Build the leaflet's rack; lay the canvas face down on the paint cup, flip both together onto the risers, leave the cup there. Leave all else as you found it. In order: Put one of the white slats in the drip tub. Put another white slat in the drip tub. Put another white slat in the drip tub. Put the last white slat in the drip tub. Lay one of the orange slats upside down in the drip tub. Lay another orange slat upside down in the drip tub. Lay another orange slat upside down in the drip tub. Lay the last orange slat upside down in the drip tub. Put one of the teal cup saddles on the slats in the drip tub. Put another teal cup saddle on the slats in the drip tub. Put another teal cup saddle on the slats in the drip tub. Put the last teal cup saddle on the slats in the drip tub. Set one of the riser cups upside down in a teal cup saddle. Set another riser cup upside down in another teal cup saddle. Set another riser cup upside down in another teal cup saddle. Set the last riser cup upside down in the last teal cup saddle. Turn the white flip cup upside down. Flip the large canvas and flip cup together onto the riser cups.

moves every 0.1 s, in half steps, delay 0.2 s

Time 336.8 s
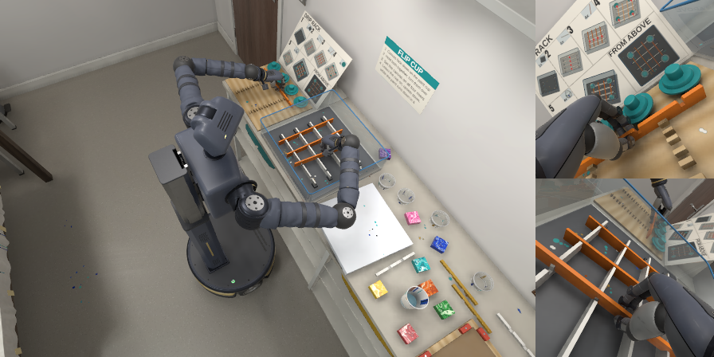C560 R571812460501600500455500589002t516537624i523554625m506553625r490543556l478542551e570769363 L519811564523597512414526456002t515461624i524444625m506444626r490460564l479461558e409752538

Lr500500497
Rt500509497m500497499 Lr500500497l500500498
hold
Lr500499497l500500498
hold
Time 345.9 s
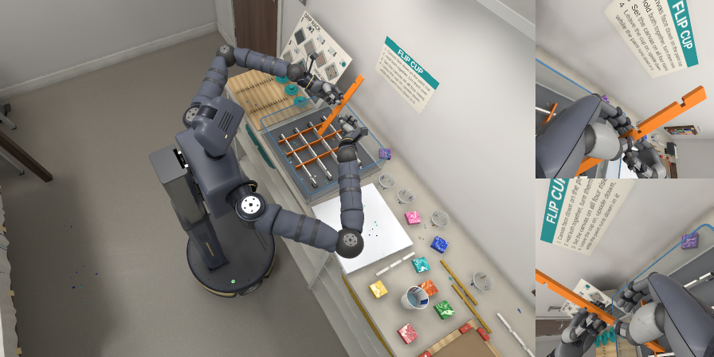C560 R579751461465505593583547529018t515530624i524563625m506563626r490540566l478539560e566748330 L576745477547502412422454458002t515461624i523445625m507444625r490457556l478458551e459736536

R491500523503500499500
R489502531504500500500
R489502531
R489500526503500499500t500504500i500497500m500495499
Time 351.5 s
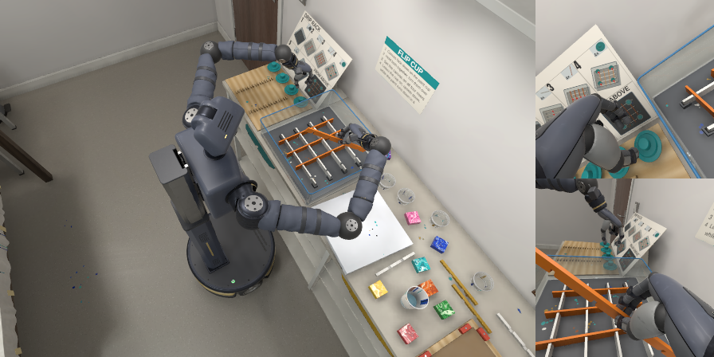C560 R579773450456588517502482598002t515537624i523555626m506554626r490543556l478542551e570759349 L545780539501600496411499454037t515479624i523427625m507427625r490459566l479461559e443734539

R498520480496464460500e502482504 L508570510
R497522482495466462500 L502558504
R496530484495470466500 L499538502
R497540486495476474500 L500520500
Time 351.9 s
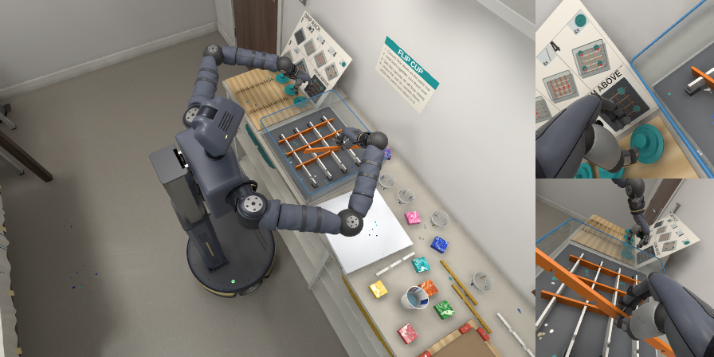C560 R580779445482598504470490595002t515537624i523555626m506554626r490543556l478542551e571757351 L546797542500600500411500454037t515479624i523427625m507427625r490459566l479461559e444738540

R499552490498486485500 L501508498
R500560496500492493500 L501502498
R499562497
R498558499
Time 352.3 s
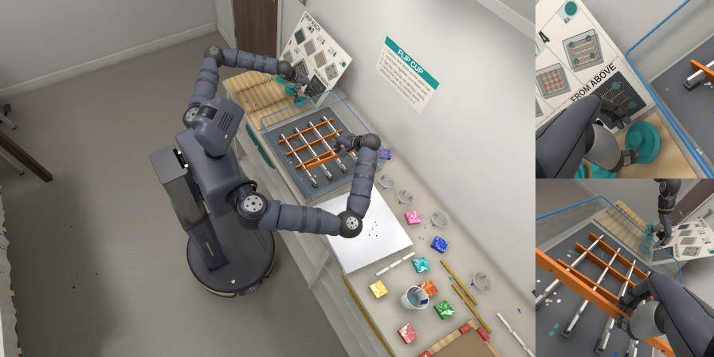C560 R580789443499600500455499589002t515537624i523555626m506553626r490543556l478542551e571758350 L546801542500600500411500454037t515479624i523427625m507427625r490459566l479461559e445740540

R500542500
R500526500
R500512500
Rt499511497i500495498m500493496
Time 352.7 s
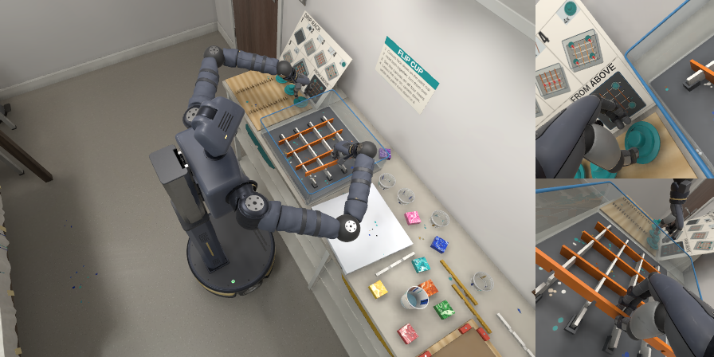C560 R580800442499600500454499589002t515537624i523555626m506554626r490543556l478542551e570764349 L546801542500600500411500454037t515479624i523427625m507427625r490459566l479461559e445740540

hold
hold
R498502499501498498500 L500504500
R497506498501494498500 L500510500
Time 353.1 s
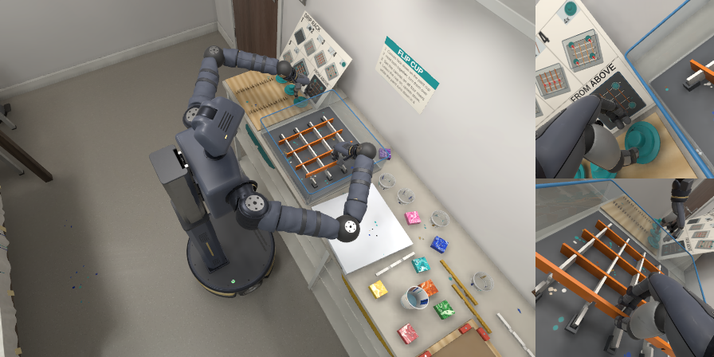C560 R580801442499600500454499589002t515537625i524554625m507553625r490543556l478542551e570765349 L546801542500600500411500454037t515479624i523427625m507427625r490459566l479461559e445740540

R497510498498494499500 L500518500
R496512500500494500500 L500524500
R497510501 L499524502
R500506500500498500500e499496497 L499520502t500495500i500504500m500504500
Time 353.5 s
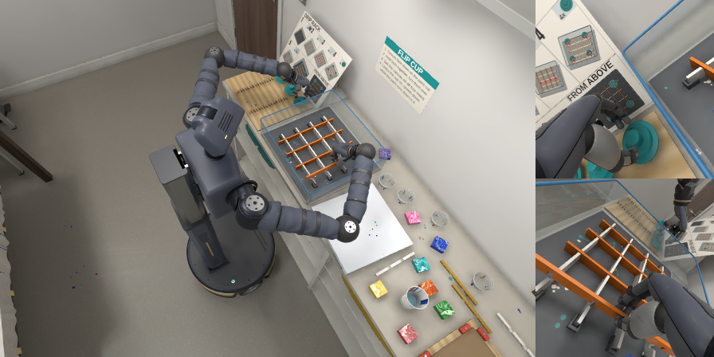C560 R580803442500600500451500587002t515537625i524554625m507553625r490543556l478542551e569766349 L546804542500600500411500454037t515479624i523427625m507427625r490459566l479461559e445741540

R500506500t500512496 L500514500t500494500i500505500m500505500
R498508499 L500510500t500494500i500505500
R498514499 Lt500495500i500505500m500505500
R500518500 Lt500495500i500505500m500505500
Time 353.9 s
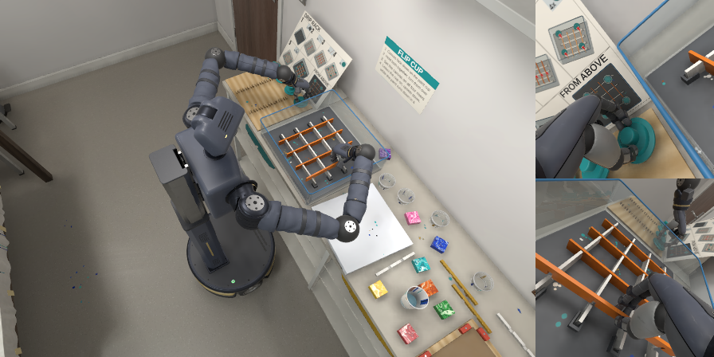C560 R580805442500600501450500586002t515537625i524554625m507553625r490543556l478542551e569766349 L546808542500600500411500454029t515475625i523431625m507431625r490459566l479461559e446743540

R502522501 Lt500495500i500505500m500505500
R500524500 Lt500499500i500501500m499500500
R500522500 Lt501494498i500502499m500501499r500500499
R500524500 Lt501490497i499504498m500503498r500500497l500500498
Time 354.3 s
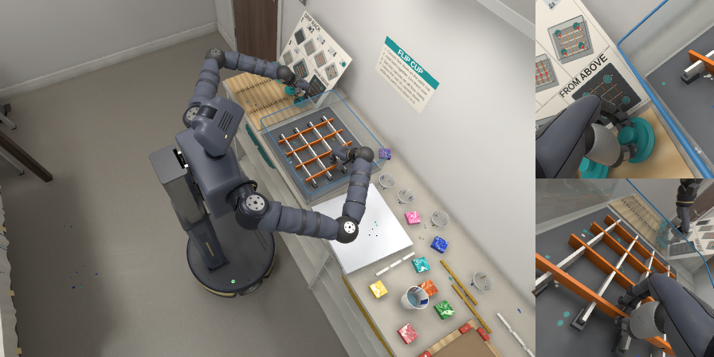C560 R580809442500600501450499586001t515537625i524554625m507553625r490543556l478542551e569768349 L546808542500600500411500454023t515473625i524435626m507436626r490459566l479461559e446743540

Rt501512496 Lt501488497i499506498m500505498l501500497
Li499507498r500500497
R501512498 Lr500500497l501499497
Lr500500497
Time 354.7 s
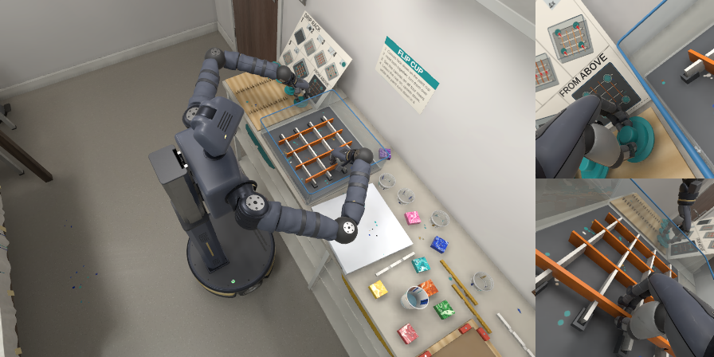C560 R580810442500600501449499586001t514537625i524553625m507553624r490543556l478542551e569769349 L546808542500600500411500454021t515471624i524435625m506435625r490459564l479461557e446743540

Lr500500497l500500498
Rt503512496i499497499m499494498 Lr500500497l500500498
L504502500
Lr500499497l500499498
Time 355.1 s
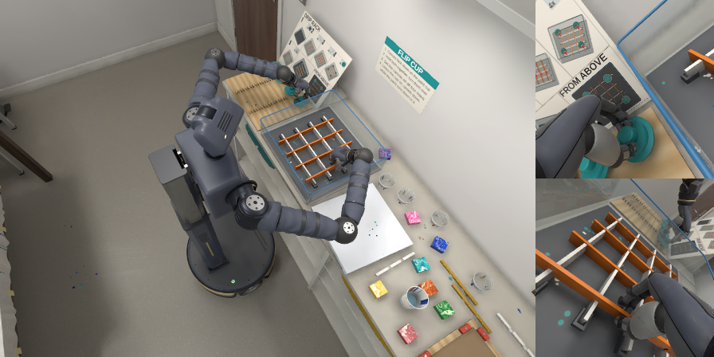C560 R580810442500600501449499586001t514537625i524553625m507553624r490543556l478542551e569769349 L546808542500600500411500454021t515471624i524435625m506436625r490460560l479460554e446743540

L503504502
hold
Lr500499499l500499499
hold
R500510500
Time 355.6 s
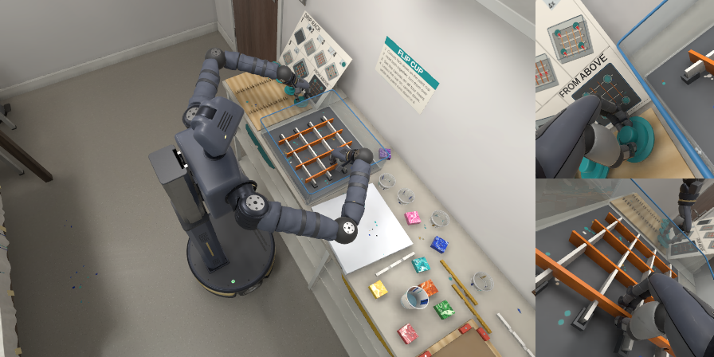C560 R580811442501600501449499586001t514537624i524554625m506553625r490543556l478542551e569769349 L547808542500600500411500454021t515471624i524435625m506436625r490458557l478459552e446743540

R500506500 Lr500499499
R501498498
R500488500
R500478500
R500470500
R500468500
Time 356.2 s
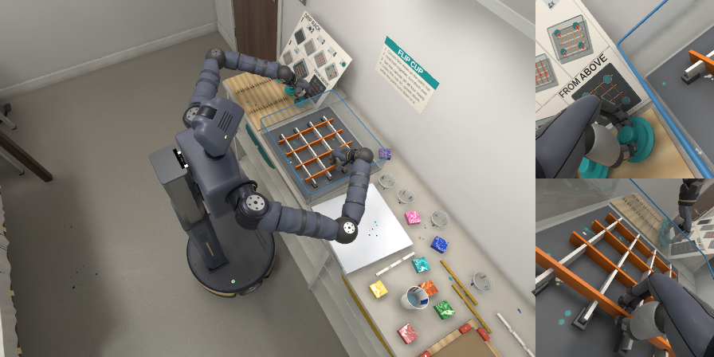C560 R580809442500600501449500586002t515537624i524554625m506553625r490543556l478542551e569768349 L547808543500600500411500454021t515471624i524435625m506436625r490457556l478458551e446743540

R502470501
R500478500i499495498
R499486502
R501492503
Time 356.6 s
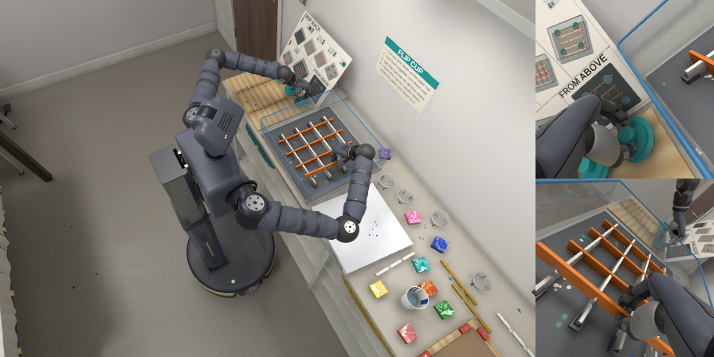C560 R580803442500600501449500586002t515537624i524555625m506553625r490543556l478542551e569766349 L547808543500600500411500454021t515471624i524435625m506436625r490457556l478458551e446743540

R502496501
hold
R500500500
hold
